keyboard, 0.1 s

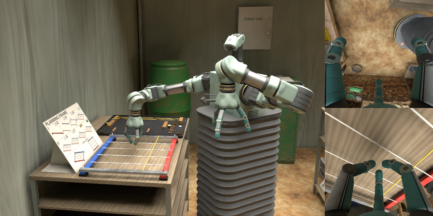R -168 655 1760, -6 100 0, 99 6 -14, 18, tips 0 -17 146, 14 8 147, -15 9 147. L 241 416 1235, 1 100 0, -43 0 90, 142, tips 0 82 147, 71 -41 147, -71 -41 147. Base. Camera 743, 0 26 97, 100 2 0

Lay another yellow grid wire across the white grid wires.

R> d1 L> d1 w1 B 9 -9 0.0
